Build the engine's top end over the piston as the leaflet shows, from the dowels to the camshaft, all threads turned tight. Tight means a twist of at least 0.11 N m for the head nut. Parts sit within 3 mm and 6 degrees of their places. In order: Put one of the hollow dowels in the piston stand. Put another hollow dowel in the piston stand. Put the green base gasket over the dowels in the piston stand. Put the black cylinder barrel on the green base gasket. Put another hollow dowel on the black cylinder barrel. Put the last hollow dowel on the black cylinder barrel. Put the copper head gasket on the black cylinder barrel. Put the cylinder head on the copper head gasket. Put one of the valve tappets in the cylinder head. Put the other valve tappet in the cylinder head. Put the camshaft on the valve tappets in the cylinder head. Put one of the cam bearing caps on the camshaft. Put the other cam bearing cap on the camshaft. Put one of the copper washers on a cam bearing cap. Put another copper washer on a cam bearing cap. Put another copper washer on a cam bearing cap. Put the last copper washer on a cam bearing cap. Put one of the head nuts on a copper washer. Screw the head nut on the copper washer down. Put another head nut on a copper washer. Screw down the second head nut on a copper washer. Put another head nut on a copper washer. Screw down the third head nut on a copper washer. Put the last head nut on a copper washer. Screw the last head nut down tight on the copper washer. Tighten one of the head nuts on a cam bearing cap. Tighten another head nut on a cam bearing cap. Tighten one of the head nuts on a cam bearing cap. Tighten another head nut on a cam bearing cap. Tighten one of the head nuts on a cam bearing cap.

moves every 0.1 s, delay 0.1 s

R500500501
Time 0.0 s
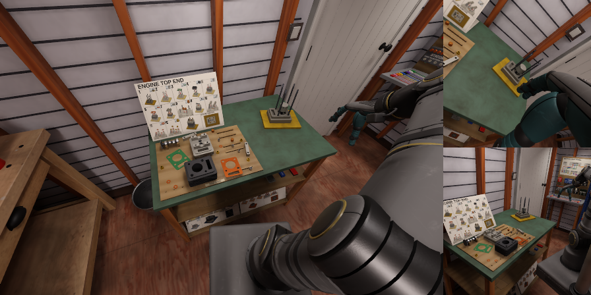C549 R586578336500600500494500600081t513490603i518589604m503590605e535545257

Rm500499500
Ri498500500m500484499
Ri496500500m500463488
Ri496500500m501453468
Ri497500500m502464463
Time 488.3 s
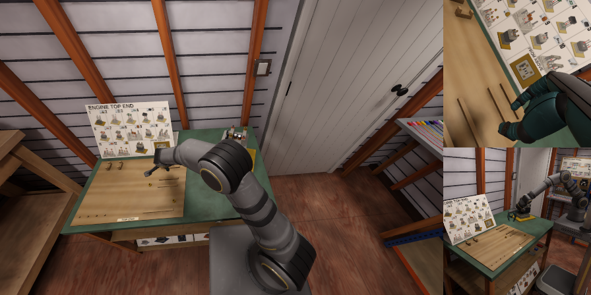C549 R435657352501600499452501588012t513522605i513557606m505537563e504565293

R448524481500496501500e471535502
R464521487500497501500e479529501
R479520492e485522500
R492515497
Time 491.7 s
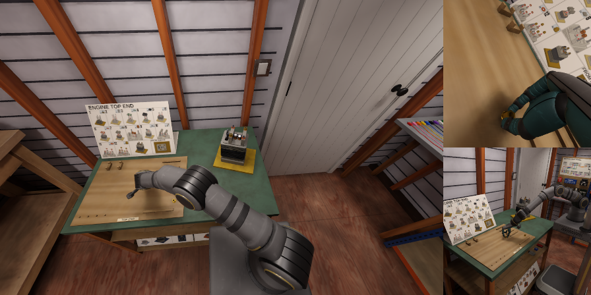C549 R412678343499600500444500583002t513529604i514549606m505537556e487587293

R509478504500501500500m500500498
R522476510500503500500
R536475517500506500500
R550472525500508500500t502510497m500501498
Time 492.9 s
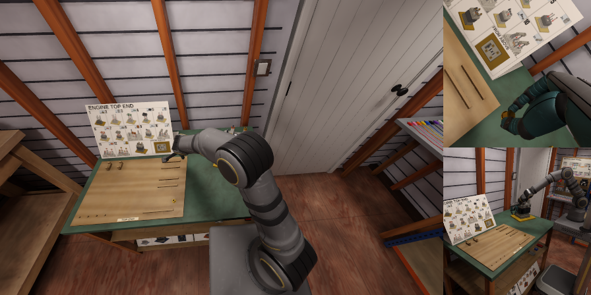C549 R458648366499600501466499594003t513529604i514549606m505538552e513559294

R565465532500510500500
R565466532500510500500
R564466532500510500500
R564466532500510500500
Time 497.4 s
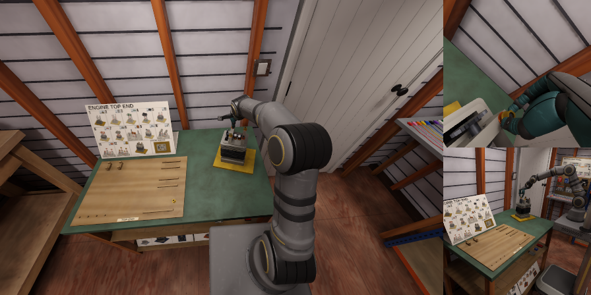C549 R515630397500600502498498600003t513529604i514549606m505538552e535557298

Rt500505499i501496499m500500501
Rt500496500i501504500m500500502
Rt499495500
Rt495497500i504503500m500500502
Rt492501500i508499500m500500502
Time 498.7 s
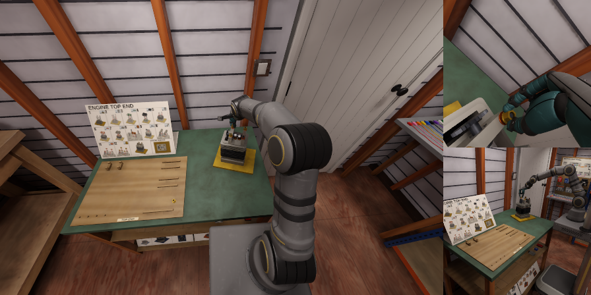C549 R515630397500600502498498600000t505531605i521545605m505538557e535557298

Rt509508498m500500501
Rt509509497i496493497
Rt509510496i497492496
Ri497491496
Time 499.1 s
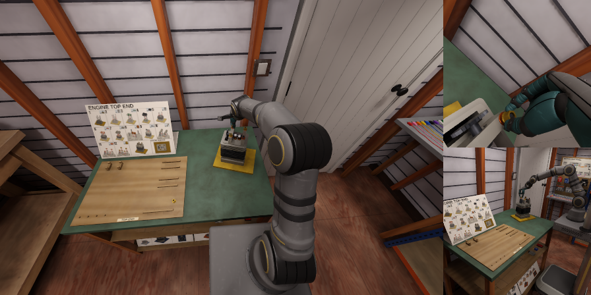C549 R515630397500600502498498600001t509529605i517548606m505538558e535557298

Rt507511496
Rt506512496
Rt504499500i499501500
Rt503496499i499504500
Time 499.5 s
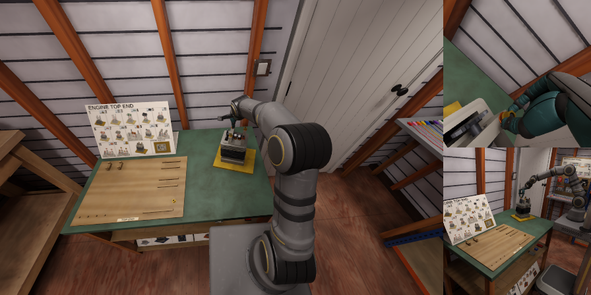C549 R515630397500600502498498600002t513529605i514549605m505538558e535557298

Rt502496500i499504500
R501500500t498497500i502503500
Rt492499500i507501500
Rt488503500i510497500
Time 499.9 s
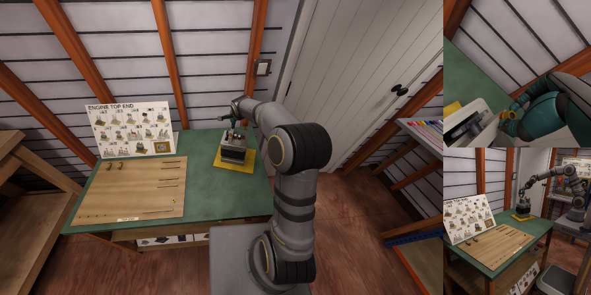C549 R515630397500600502498498600008t514525604i514554606m505538558e535557298

Rt489505500i509495500
Rt496507500i504494500
Rt503509499i498491498
Rt508511498i495489497
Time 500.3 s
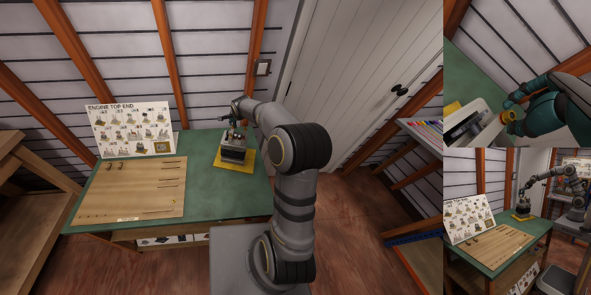C549 R515630397500600502498498600001t503530605i524548606m505538558e535557298

Rt510507499
Ri496494498
Rt509506498
Rt509508498i496493497
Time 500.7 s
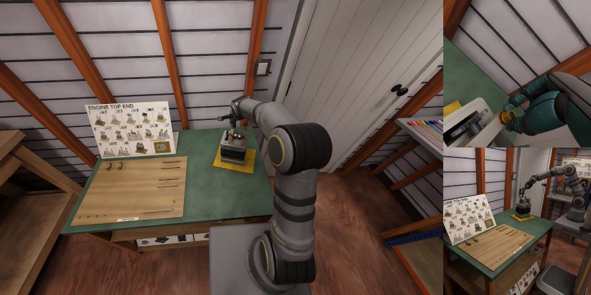C549 R515630397500600502498498600000t506531605i520546606m505538558e535557298

Rt509509497
Ri497492496
Rt508510496i497491496
Rt508511496i497490496
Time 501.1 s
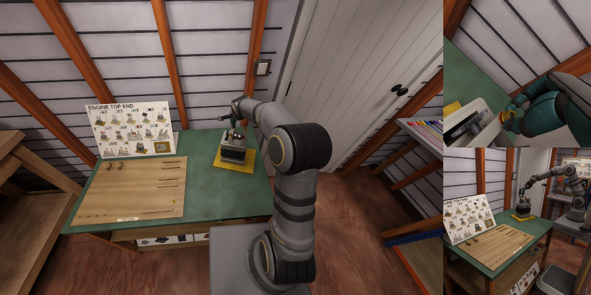C549 R515630397500600502498498600001t509529605i517548606m505538558e535557298

hold
Rt504500500i498500500
Rt503497500i500503500
Rt502496500i499504500
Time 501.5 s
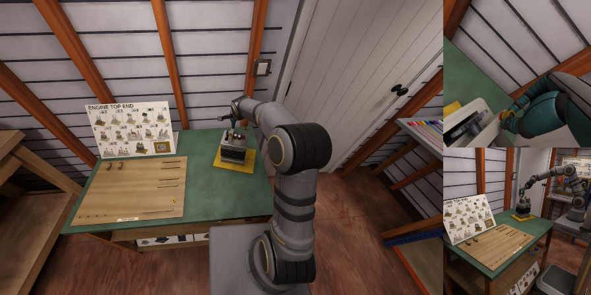C549 R515630397500600502498498600004t514528605i513550606m505538558e535557298

Rt499496499i500503499
Rt494498500i505502500
Rt489502500i509499500
Rt489505500i511496500
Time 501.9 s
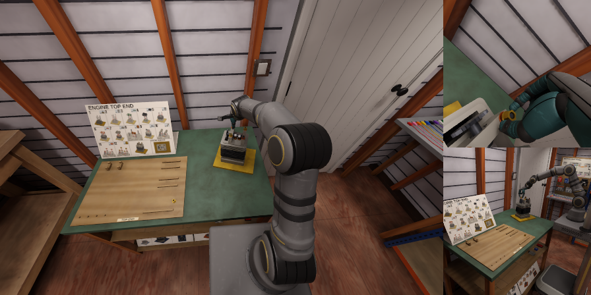C549 R515630397500600502498498600009t512524605i516554606m505538558e535557298

Rt493506500i507494500
Rt501508499i501492499
Rt506510498i495489497
Rt509511498i494489497
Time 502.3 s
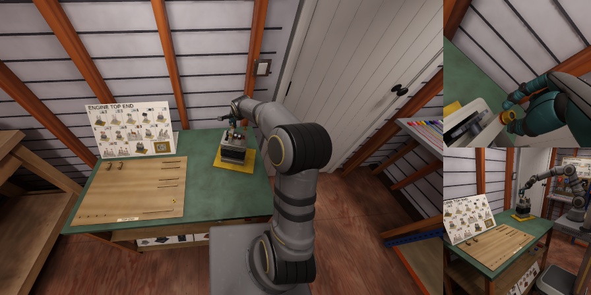C549 R515630397500600502498498600000t504531604i523546605m505538558e535557298

Rt509507499i496493498
Ri497494498
Rt510507498i497494497
Ri496493496
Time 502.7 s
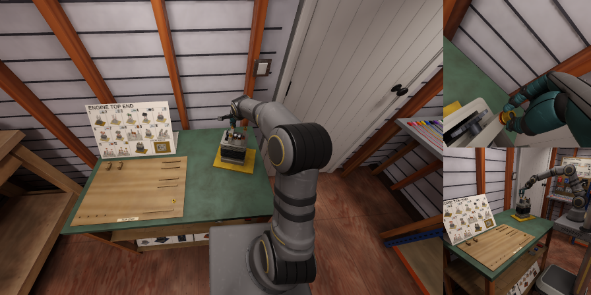C549 R515630397500600502498498600000t506531605i520546606m505538558e535557298

Rt509509497
Rt509510496i497491496
Ri497490496
hold
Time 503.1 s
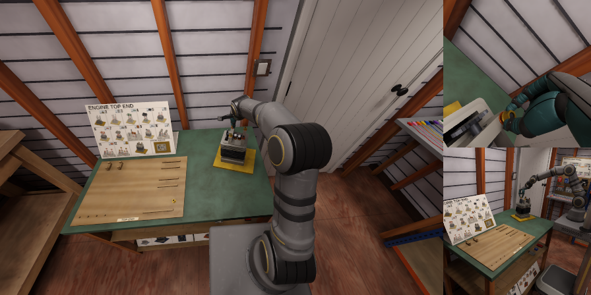C549 R515630397500600502498498600002t510529605i516549606m505538558e535557298

hold
Rt503499500i499502500
Rt503496500i500505500
Rt501496500
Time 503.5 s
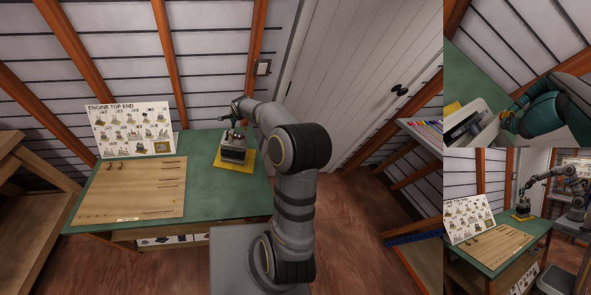C549 R515630397500600502498498600004t514528605i513551606m505538558e535557298

Rt496497500i503503500
Rt491500500i508500500
Rt488503500i510496500
Rt491506500i508494500
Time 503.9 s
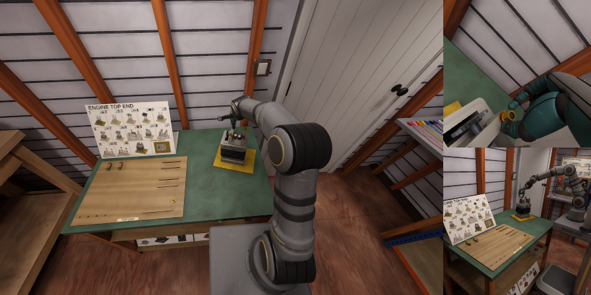C549 R515630397500600502498498600008t509525605i518554606m505538558e535557298

Rt497507499i502493499
Rt505510499i497491498
Rt509511498i495489497
Rt510507499i496493498
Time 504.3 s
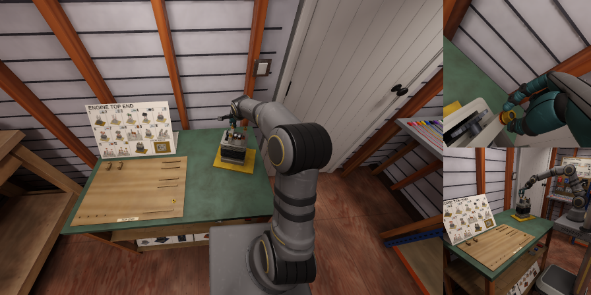C549 R515630397500600502498498600000t505532604i522545605m505538558e535557298

hold
Rt509507498
Ri497493497
Rt509509497i496492497
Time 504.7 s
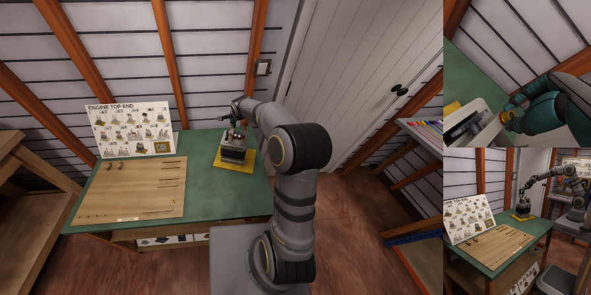C549 R515630397500600502498498600000t507531605i520546606m505538558e535557298

Rt509509496i496492496
Rt509510496i496491496
hold
Rt507511496
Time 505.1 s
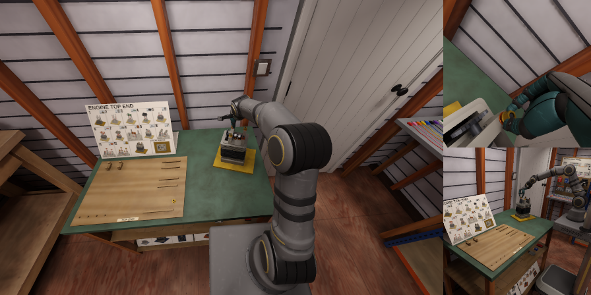C549 R515630397500600502498498600002t511529604i515549606m505538558e535557298

Rt504500500i499501500
Rt503497500i499504500
Rt503496500i499504500
Rt499496500i501503500
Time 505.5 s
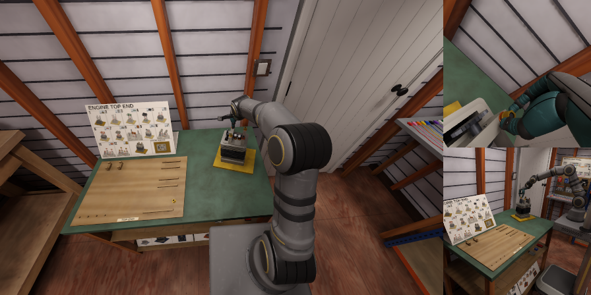C549 R515630397500600502498498600006t515527605i513552606m505538558e535557298

Rt493499500i506501500
Rt489502500i510498500
Rt488505500i510495500
Rt494506499i505494499
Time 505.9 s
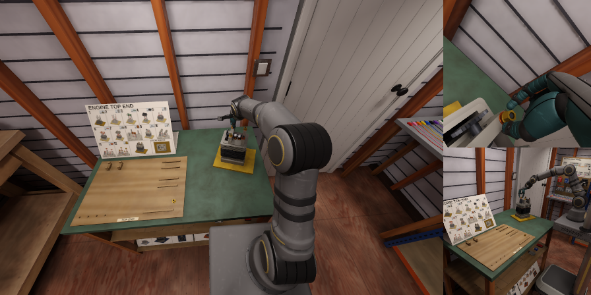C549 R515630397500600502498498600007t507526605i521553606m505538558e535557298

Rt502509499i499492498
Rt508511498i495489497
Rt509510498i495490497
Rt509506499i496494498
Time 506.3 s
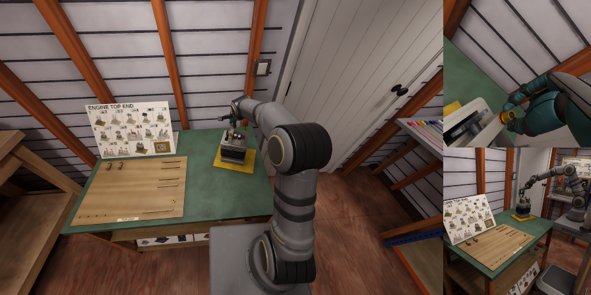C549 R515630397500600502498498600000t505532604i522545605m505538558e535557298

Rt509506499
Rt509507498
Rt509508497i496493497
Rt509509497
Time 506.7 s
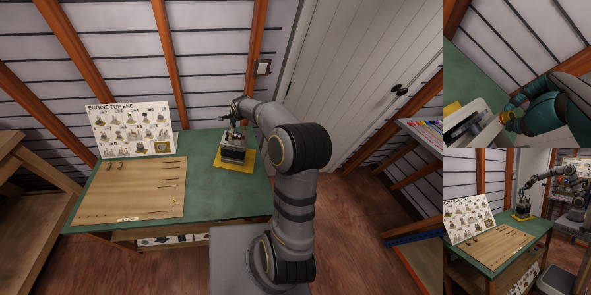C549 R515630397500600502498498600000t507530605i520547605m505538558e535557298

Rt509510496i496491496
Rt508511496
Rt507511496
hold
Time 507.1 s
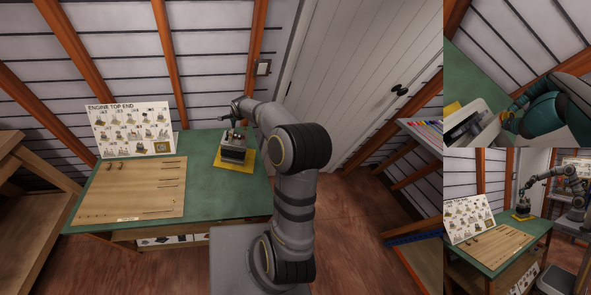C549 R515630397500600502498498600002t512529604i514549606m505538558e535557298

Rt503498500i500502500
Rt502495500i499505500
R500500500t501496500i500504500
Rt495497500i504502500
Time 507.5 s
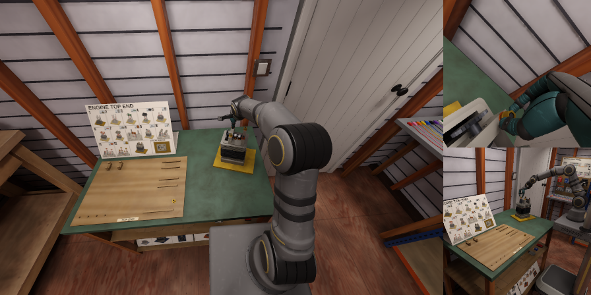C549 R515630397500600502498498600007t515526604i513552606m505538558e535557298

Rt490501500i509499500
Rt488504500i511496500
Rt492506500i508495500
Rt499508499i501493499
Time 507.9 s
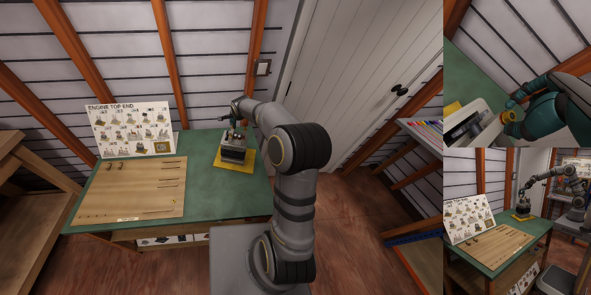C549 R515630397500600502498498600006t505527605i523551606m505538558e535557298

Rt506510499i496490498
Rt508511498i494489497
Rt509507499i496493498
hold
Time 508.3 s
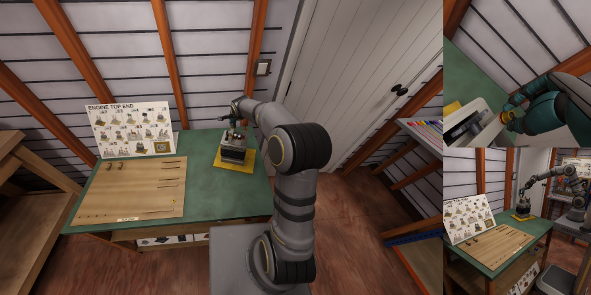C549 R515630397500600502498498600000t505532605i521545605m505538558e535557298

Rt510507498i497494497
Rt509508497i496493496
Rt509509497
Rt509510496i496492496
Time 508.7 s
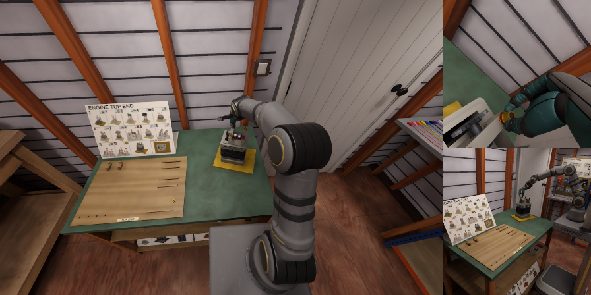C549 R515630397500600502498498600000t508530605i518547605m505538558e535557298

hold
Rt508511496i498490497
hold
Rt503499500i499501500
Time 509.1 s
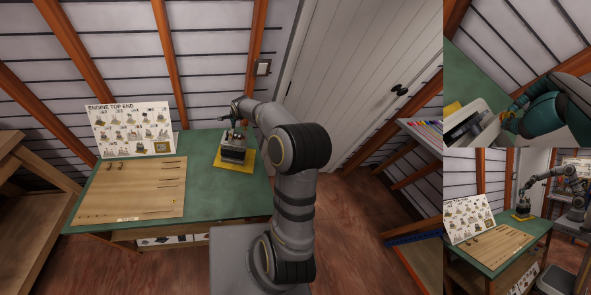C549 R515630397500600502498498600002t513529604i514549606m505538558e535557298

Rt502496500i499504500
Rt501496500
R501500500t497497500i502503500
Rt492499500i507501500
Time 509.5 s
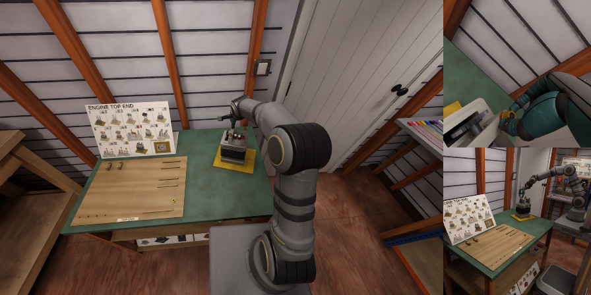C549 R515630397500600502498498600008t515525605i513553606m505538558e535557298

Rt489503500i511497500
Rt490505500i510495500
Rt496507499i504494499
Rt503509499i498491498
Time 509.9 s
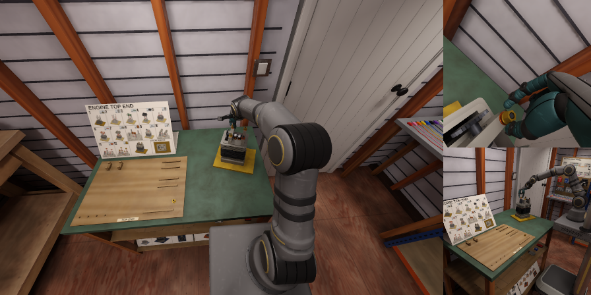C549 R515630397500600502498498600004t503528605i524550606m505538558e535557298

Rt508511498i494489497
Rt510507499
Ri496494498
Rt509507498
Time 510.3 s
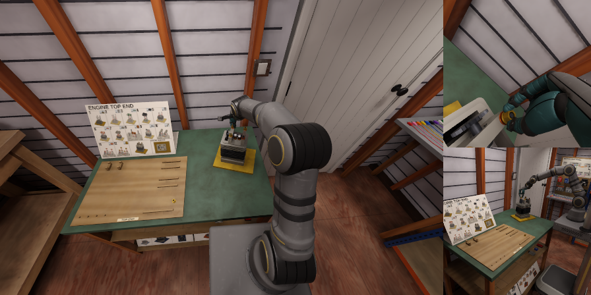C549 R515630397500600502498498600000t506531604i521546606m505538558e535557298

Rt509508498i497493497
Rt509509497i497493496
Ri496492496
Rt509510496
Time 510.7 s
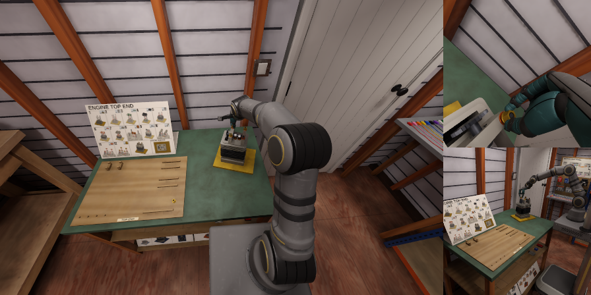C549 R515630397500600502498498600001t508530605i518548606m505538558e535557298

Rt508511496
hold
Rt504500500i498500500
Rt503497500i498503500
